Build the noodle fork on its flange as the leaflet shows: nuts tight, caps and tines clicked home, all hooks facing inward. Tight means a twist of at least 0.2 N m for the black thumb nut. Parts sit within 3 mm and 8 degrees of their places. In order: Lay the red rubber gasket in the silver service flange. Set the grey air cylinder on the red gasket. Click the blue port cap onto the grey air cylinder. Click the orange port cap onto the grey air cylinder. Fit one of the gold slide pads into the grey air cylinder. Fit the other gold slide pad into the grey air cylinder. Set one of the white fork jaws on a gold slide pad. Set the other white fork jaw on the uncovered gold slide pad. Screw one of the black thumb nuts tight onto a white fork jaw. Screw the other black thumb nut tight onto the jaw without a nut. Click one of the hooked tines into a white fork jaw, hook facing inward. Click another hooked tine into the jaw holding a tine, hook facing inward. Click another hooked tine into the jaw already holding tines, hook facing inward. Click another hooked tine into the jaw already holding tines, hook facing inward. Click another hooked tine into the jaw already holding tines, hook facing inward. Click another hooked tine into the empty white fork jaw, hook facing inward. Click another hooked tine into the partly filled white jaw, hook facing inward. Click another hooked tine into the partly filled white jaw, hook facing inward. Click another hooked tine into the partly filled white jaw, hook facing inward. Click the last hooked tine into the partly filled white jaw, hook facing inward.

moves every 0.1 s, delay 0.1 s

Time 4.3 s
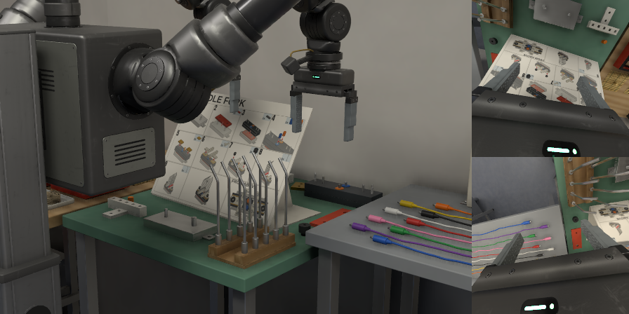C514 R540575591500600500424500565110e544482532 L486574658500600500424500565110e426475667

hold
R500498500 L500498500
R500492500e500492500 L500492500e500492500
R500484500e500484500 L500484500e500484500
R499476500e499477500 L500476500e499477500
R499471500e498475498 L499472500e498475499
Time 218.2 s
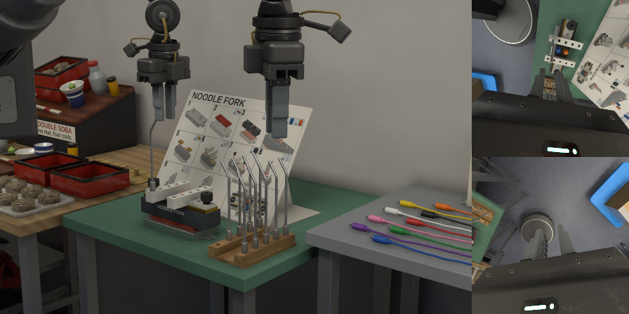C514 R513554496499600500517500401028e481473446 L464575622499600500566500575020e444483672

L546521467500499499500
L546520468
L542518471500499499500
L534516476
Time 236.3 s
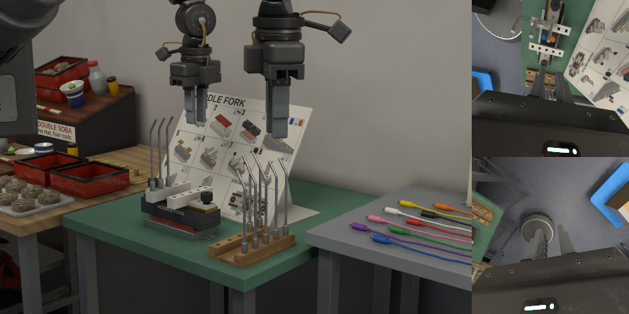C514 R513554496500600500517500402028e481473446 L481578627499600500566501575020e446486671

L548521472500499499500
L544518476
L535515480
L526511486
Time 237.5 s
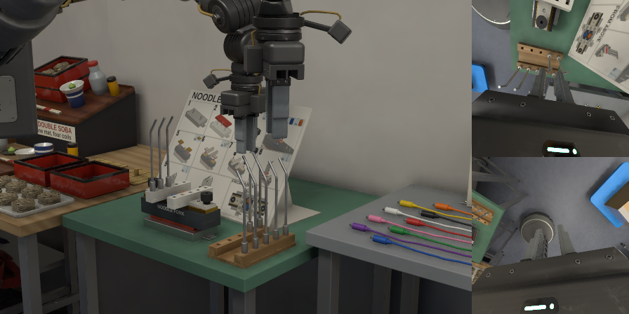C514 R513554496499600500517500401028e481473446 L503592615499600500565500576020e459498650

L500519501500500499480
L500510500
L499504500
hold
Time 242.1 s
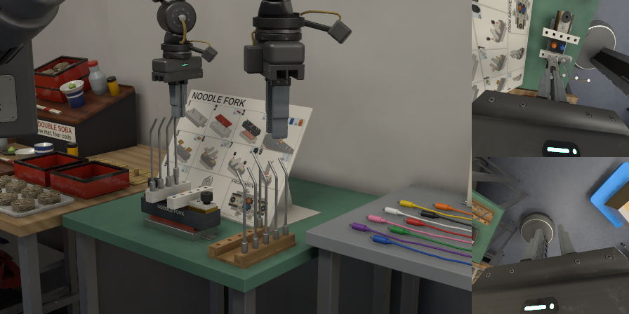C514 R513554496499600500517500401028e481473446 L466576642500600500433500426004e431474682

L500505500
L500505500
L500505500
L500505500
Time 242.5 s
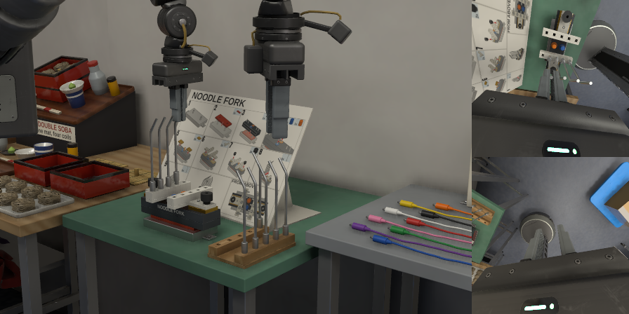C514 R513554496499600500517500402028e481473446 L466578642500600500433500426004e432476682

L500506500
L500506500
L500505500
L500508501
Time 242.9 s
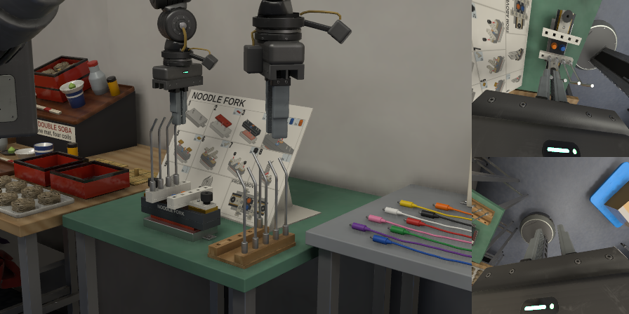C514 R513554496500600500517500402028e481473446 L466579642500600501433500426004e433477682

L500510501
L501500501
hold
hold
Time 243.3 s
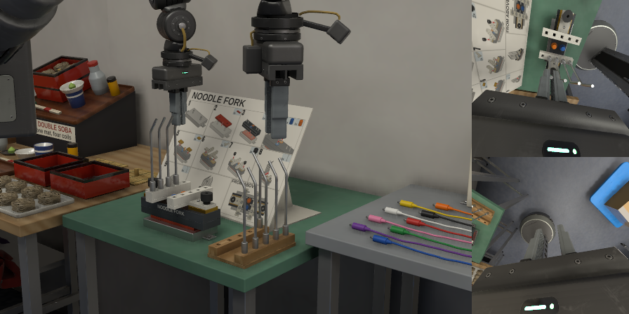C514 R513554496499600500517500402028e481473446 L466579642500600500433500426004e432477682

hold
L500500499
hold
L500500500500500500510
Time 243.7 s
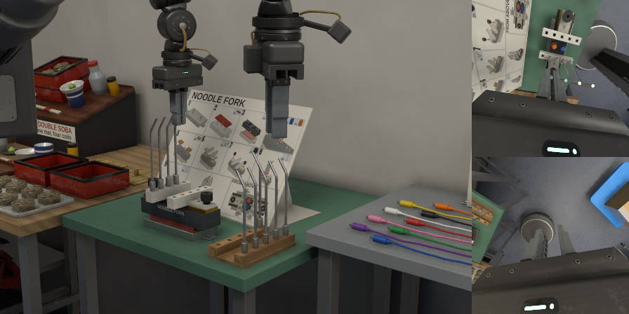C514 R513554496499600500517500402028e481473446 L466579642500600500433500426004e432477682

L500500500500500500509
hold
hold
hold
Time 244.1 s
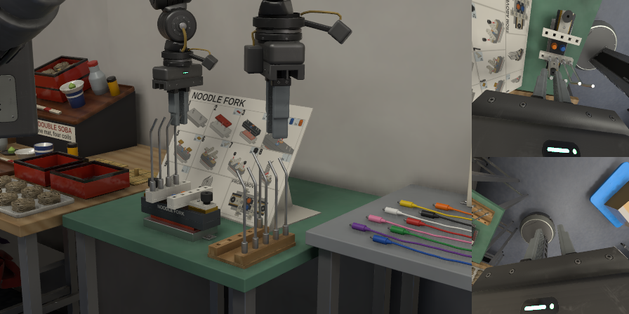C514 R513554496499600500517500401028e481473446 L466579642500600500433500426013e432477682

L500492500
L500483500
L501477500500498500500
L501479499500496500507
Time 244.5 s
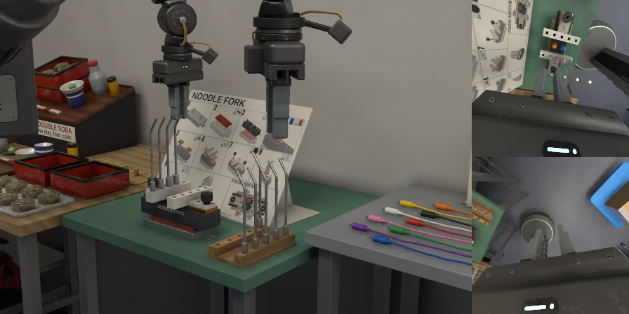C514 R513554496499600500517500401028e481473446 L466574642500600500434500425013e430474682

L504487498500491500500
L507497497500485500500
L511504494500476501500
L515507493500469500500e513506491
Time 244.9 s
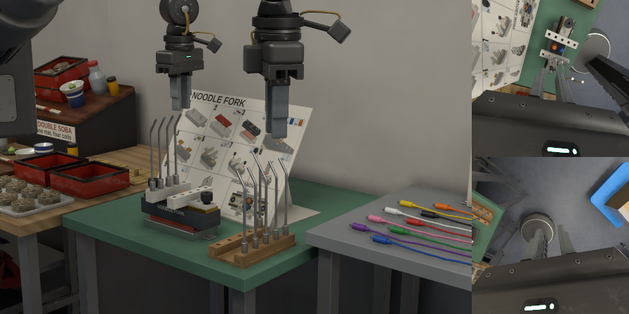C514 R513554496499600500517500401028e481473446 L469571641500600500451500413020e431473680

L518508491500463500500e515508490
L519508490500459500500e516510489
L519508490500458500500e515512491
L520508490500458499500e515512490
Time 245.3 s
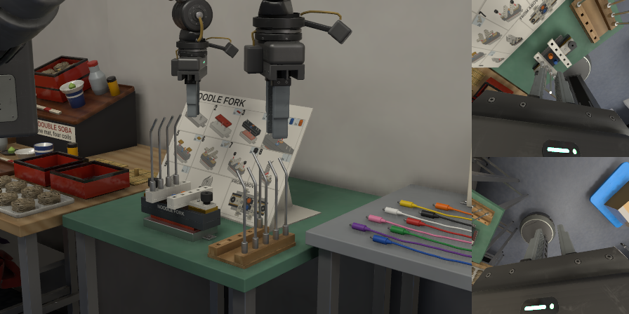C514 R513554496499600500517500401028e481473446 L477574637500600500504500400020e438477676

L520508490500458499500e515512489
L520508490500457500500e515513488
L519508490500457500500e514514489
L520508490500457500500e514514488
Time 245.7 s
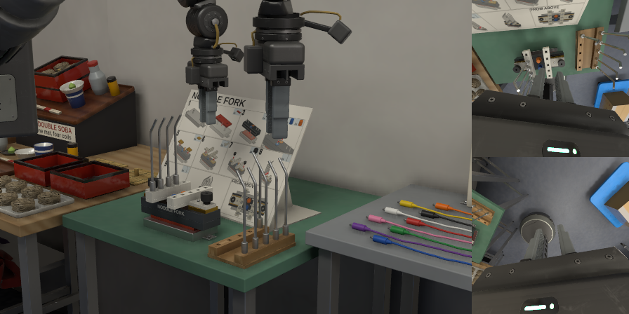C514 R513554496499600500517500401028e481473446 L485578633500600500560500420020e444482671

L520508490500457499500
L520508491500457500500
L520508491500457500500
L520508490500458500500
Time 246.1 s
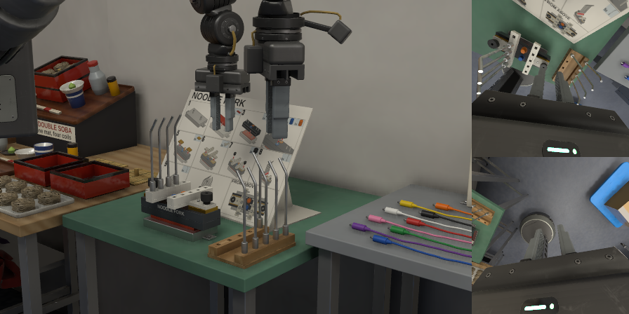C514 R513554496499600500517500401028e481473446 L493581629500600500595500469020e450489666

L519508490500458499500
L519507490501458499500
L520508490500457500500e512508479
L520508490500457500500e511504477
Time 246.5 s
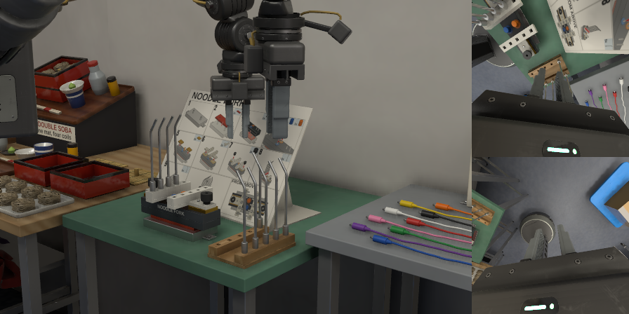C514 R513554496499600500517500402028e481473446 L501584625500600500596500527020e455495659

L519507491500461500500
L516506492500466500500
L512505494500473500500
L508504497500481499500e504503491
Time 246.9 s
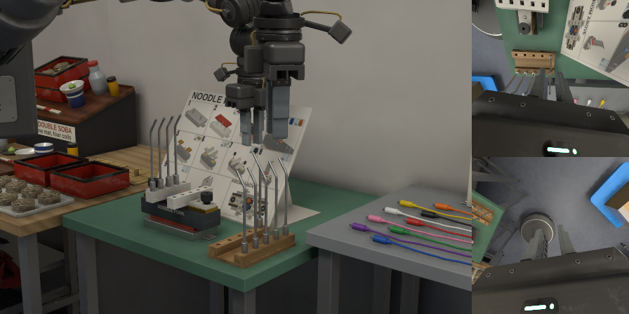C514 R513554496499600500517500401028e481473446 L508587622500600500572500570020e458498652

L504502498500490499500
L501500499
hold
L500499500500500500500
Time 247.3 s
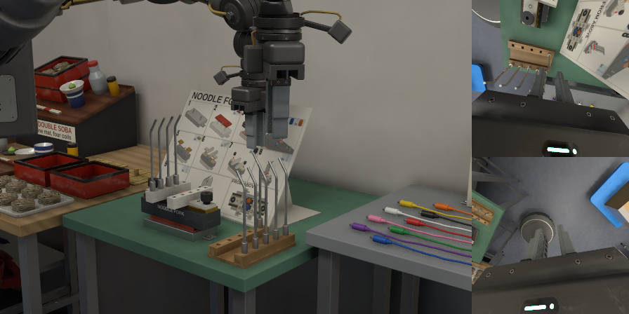C514 R513554496499600500517500402028e481473446 L509587621500600500565500576020e459498651

hold
L500504500
L499515501
L499523501
L499523501
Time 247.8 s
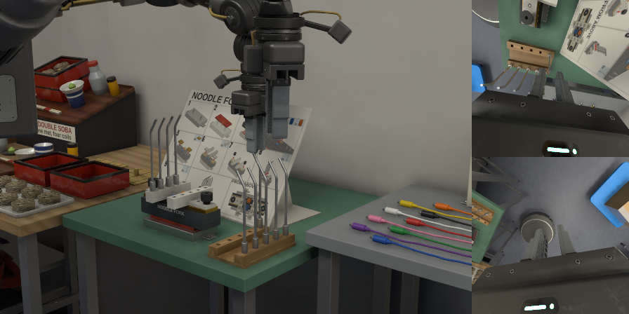C514 R513554496499600500517500401028e481473446 L509592621500600500565500576020e459502651

L500516500500500500480
L500509500
hold
hold
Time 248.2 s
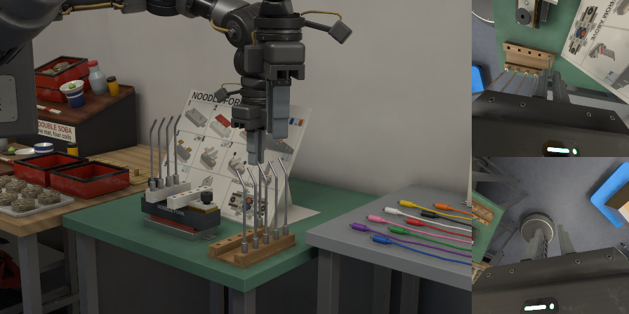C514 R513554496499600500517500401028e481473446 L509597621500600500565500576005e460505650

hold
hold
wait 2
L499490500
L499480500
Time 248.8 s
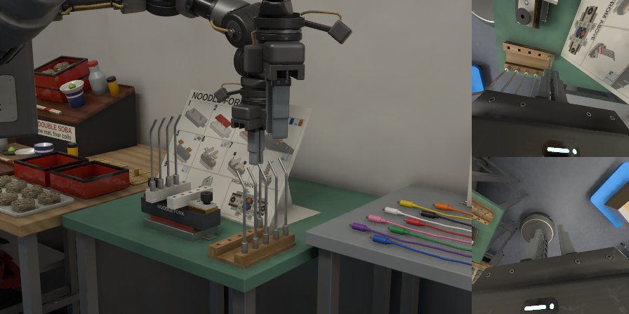C514 R513554496499600500517500401028e481473446 L509596621500600500565500576004e460504651

L500473500
L500474500500502500500
L500479500500508500500
L499485501500515500500
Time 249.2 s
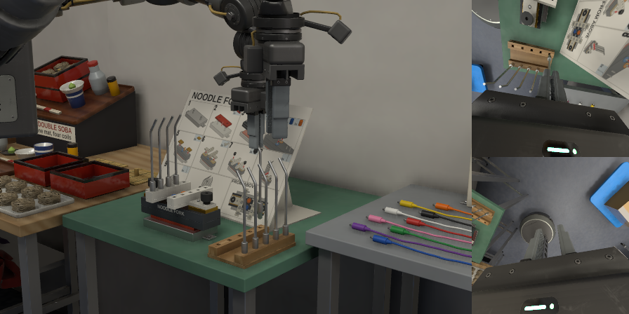C514 R513554496499600500517500402028e481473446 L509586621500600500568500573004e459498651

L496488503500524500500e496483502
L492487506500531500500e494480505
L487487508500537500500e491479510
L482488511500541500500
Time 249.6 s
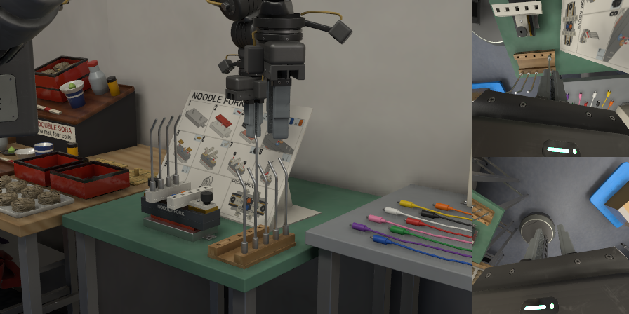C514 R513554496499600500517500402028e481473446 L506581623500600500592500540004e456490653

L480489513500543500500
L478491515500543500500
L477492515500543501500
L477492515500543501500e484480516
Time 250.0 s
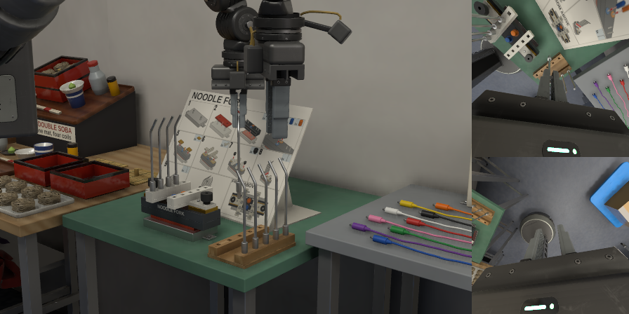C514 R513554496499600500517500402028e481473446 L497577629500600500598500480004e450483661

L477491515500543500500
L477491515500543500500
L476491515500544500500
L476492516500543500500
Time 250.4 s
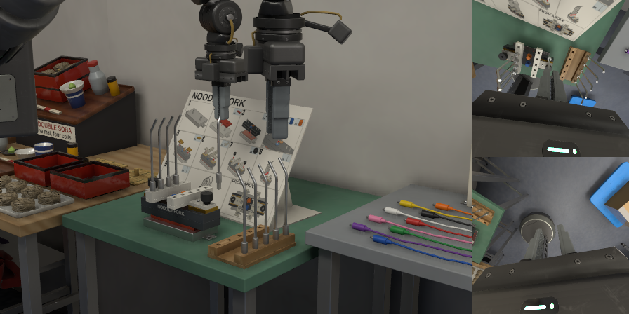C514 R513554496499600500517500401028e481473446 L488574635500600500569500427004e443475668

L477492516500543500500e481490519
L477492516500544501500e481493519
L477492515500544501500e481492517
L478494514500543500500e482496518
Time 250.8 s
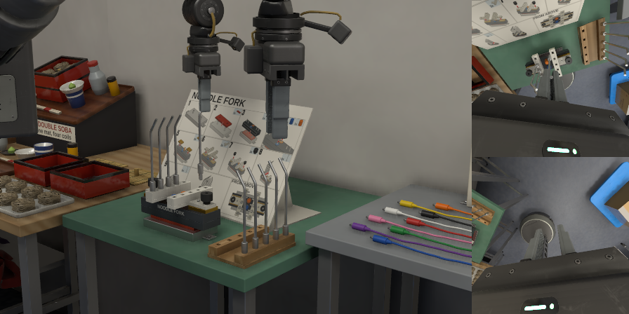C514 R513554496499600500517500401028e481473446 L479571641500600500514500401004e435472675

L480497512500543500500e485501518
L483501511500542501500
L487505509500539501500
L491508506500534500500e495507509
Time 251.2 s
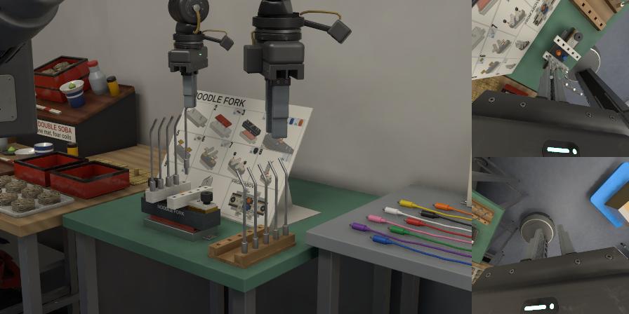C514 R513554496499600500517500401028e481473446 L471571646500600500457500410004e430472681

L495508503500526500500e499513510
L498507502500517500500
L499505501500509500500
hold
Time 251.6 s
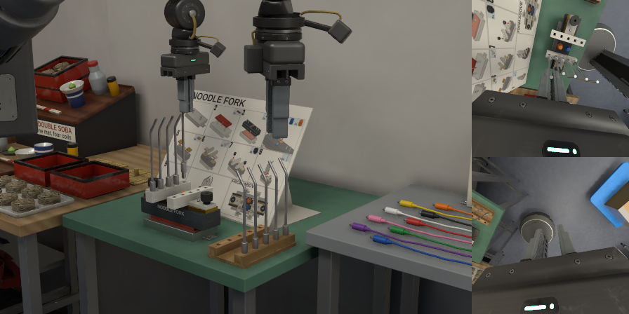C514 R513554496499600500517500401028e481473446 L470574647500600500434500425004e430476684

hold
L500499499
hold
L500501500
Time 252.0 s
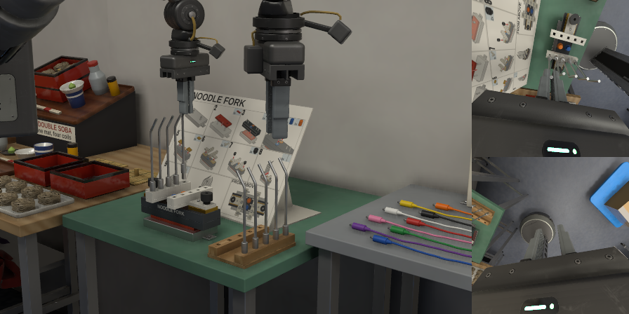C514 R513554496499600500517500401028e481473446 L470574647500600500434500425004e430476684

L500503500
L500504500
L500505499
L500505499
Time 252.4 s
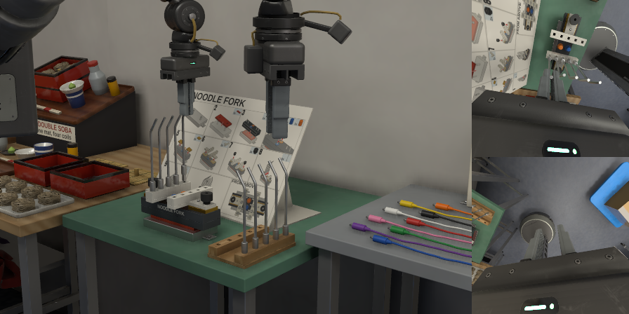C514 R513554496499600500517500402028e481473446 L470575647500600500434500425004e430477684

L500505500
L500505500
L500506500
L500506500
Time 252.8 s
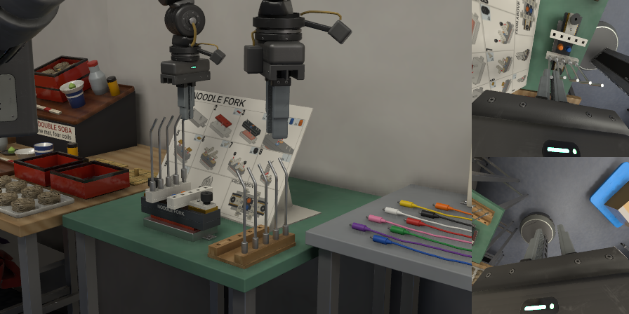C514 R513554496499600500517500402028e481473446 L470578646500600500434500425004e431478684

L500505500
L500505500
L500505500
L500506500
